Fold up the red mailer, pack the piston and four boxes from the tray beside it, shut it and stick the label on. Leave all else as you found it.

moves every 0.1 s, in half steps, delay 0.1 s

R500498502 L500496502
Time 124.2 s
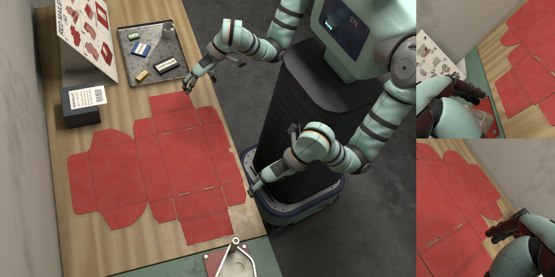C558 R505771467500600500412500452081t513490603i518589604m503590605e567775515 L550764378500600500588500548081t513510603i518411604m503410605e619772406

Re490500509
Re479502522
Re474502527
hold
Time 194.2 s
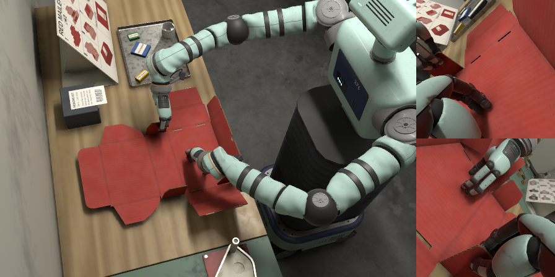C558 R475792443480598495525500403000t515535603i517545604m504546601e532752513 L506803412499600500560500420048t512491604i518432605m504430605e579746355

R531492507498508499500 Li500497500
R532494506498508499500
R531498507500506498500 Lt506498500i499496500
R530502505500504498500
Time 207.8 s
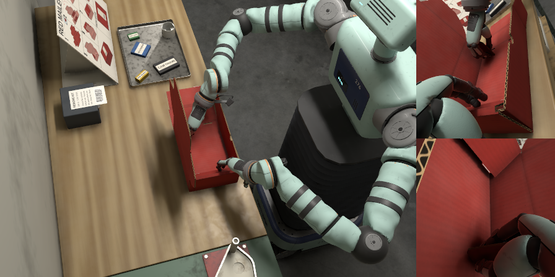C558 R497803445472595509462497407000t509537602i517546604m504548603e538763532 L532791397495600504576507435077t513506604i518416605m503416606e607750333

L475506475507550502500
L470506477509548504500
L470506480509540504500m499505500
L475506483507532504500
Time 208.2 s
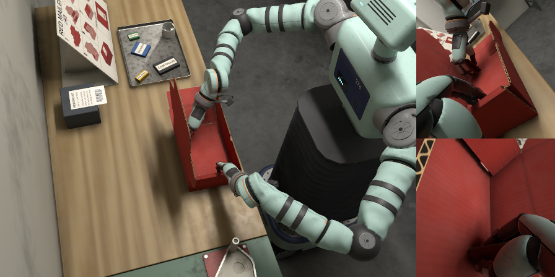C558 R497803445471595509462497407000t509538602i517546604m504548603e538763532 L527792394495599511546512412076t513506604i518416605m504419605e603754336

L485504489505518503500m499504500
L492500494m499504500
L497500495500500500500m498503500
hold
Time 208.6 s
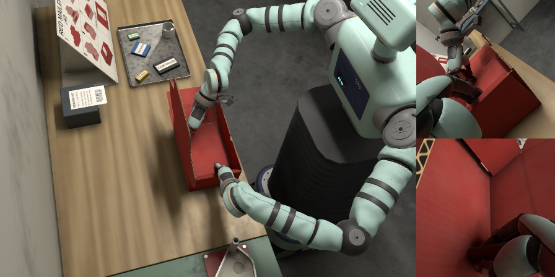C558 R497803445471595509462497407000t509537602i517546604m504548603e538763532 L524792392495599515531516406076t513506604i518416605m504418605e599756340

L495500497t500496500i500504500m499503500
L495500503497500503500t500494500i500506500m500502500
L494502508494500508500i500506500m500501500
L493502512492500510500t499494500i499500500
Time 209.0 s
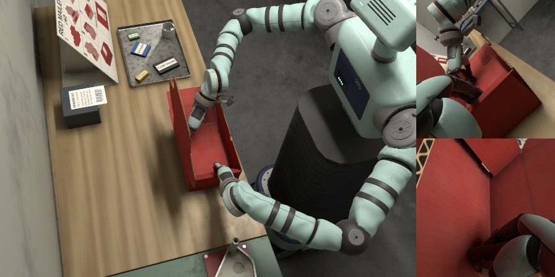C558 R497803445471595509462497407000t509537602i517546604m504548603e538763532 L524793393494599514531515406072t513503604i518419605m503418605e599756340

L493502514492500510500t499494500
L494502516494502508500t500494500
L494502516494502508500t500494500
L494502516492502510500t500495500
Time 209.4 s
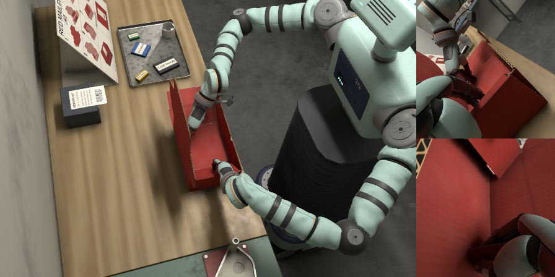C558 R497803445471595509462497407000t509537602i517546604m504548603e538763532 L522793396487599509529512405065t513496604i517418605m503418605e598756340

L493502514492502510500t500495500
L495502514494500508500t500495500
L495502514494500508500t500496500
L496502509494502510500t500496500
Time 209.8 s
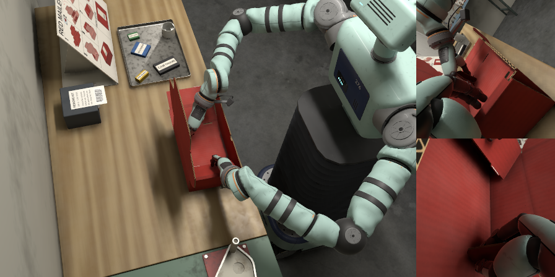C558 R497803445472595509462497407000t509537602i517546604m504548603e538763532 L521794399480598503528509404060t513490604i517418605m503418605e598757341

L499502504497500511500
L500502502497500511500t500497500
L500504500496500509500
L500504500496500509500t500498500
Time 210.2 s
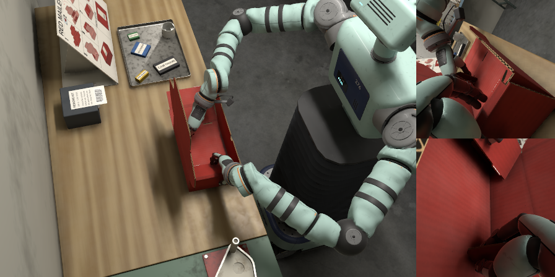C558 R497803445471595509462497407000t509537602i517546604m504548603e538763532 L521794400471596500526508404056t513486604i517418605m503418605e599758340

L500504500497500511500t500498500
L500502500497500511500t500498500
L501502498497500511500
L502502500497500511500t500498500
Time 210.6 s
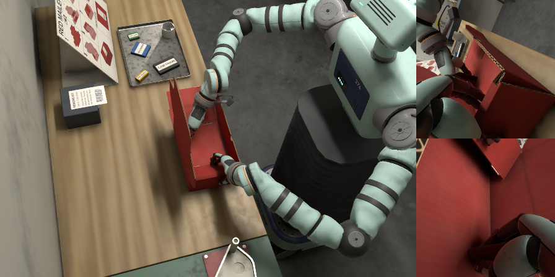C558 R497803445471595509462497407000t509537602i517546604m504548603e538763532 L521795400464593497526507404054t513484604i517418605m503418605e601759340

L500504500497500511500
L500504500497500511500
L500504500496500509500t500496499i501507501m500503500
L500504500496500509500
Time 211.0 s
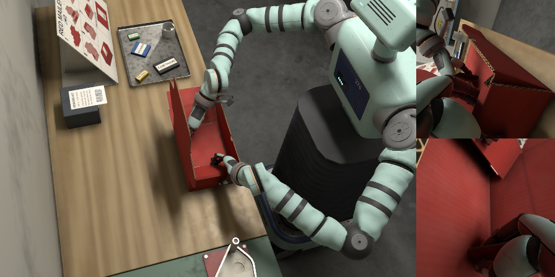C558 R497803445471595509462497407000t509537602i517546604m504548603e538763532 L521795400456590495525507404053t513483604i517418605m503418605e604761339

L500504500497500511500m500503500
L500502500497500511500t500495499i500505500m500503500
L500504500497500511500t500494499i500506500
L500504500497500511500t501493499i500506500m500503500
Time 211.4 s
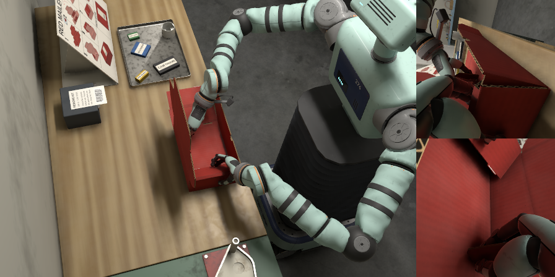C558 R497803445471595509462497407000t509537602i517546604m504548603e538763532 L521796400449586493525507403047t513481604i518422605m503421605e606763338

L500502500496500509500t501491499i500507501m500503501
L500502498t502490498i499507500m500504500
L499502496500500502500t502489498i499508500
L499502494t502488498i499508500m500503500
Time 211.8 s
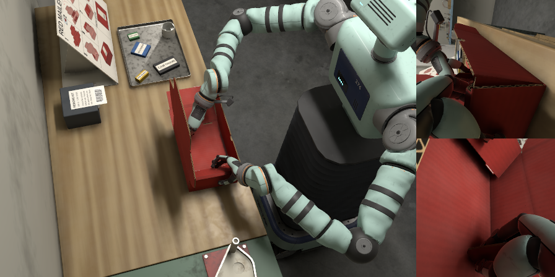C558 R497803445471595509462497407000t509537602i517546604m504548603e538763532 L521796400443582491525506403041t512479604i518425606m503425605e608765338

L499502494t502488497i500509500m500504500
L499500496t502488497i500510500m500504500
L499500496t502487496i500511499m500504499
Lt502487496i500511499m500504499
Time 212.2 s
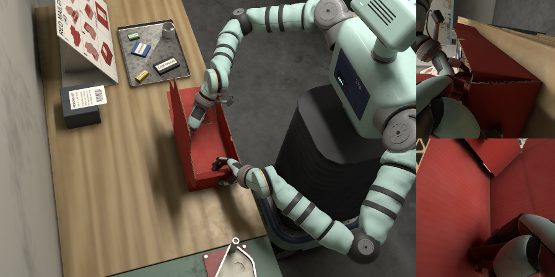C558 R497803445471595509462497407000t509537602i517546604m504548603e538763532 L521796398443582491524506403032t513474603i517429606m503429605e609765338

Lt502486496i500511499m500504500
L500500500t502485496i500511499m500504500
Lt502484494i500512498m500504499
Lt503483494i500513498m500504499
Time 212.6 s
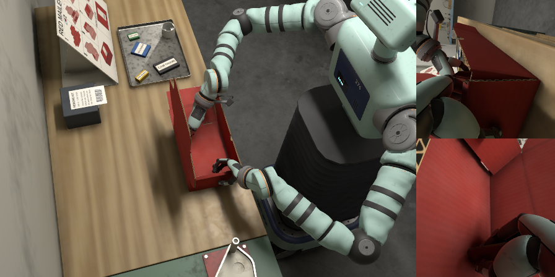C558 R497803445471595509462498407000t509537602i517546604m504548603e538763532 L522796398443582491524506403024t513470603i517434605m503434605e609764337

Rt507521489i500485493m500498499 Lt503482493i500514497m500504499
Rt506517492i500488495m500499500 Lt503485495i500511498
Rt506514494i500490496m500500501 L499504502t503487496i500509498m500501500
Rt506512495i500491497m500501501 L499514502t502489497i500506499m500499501
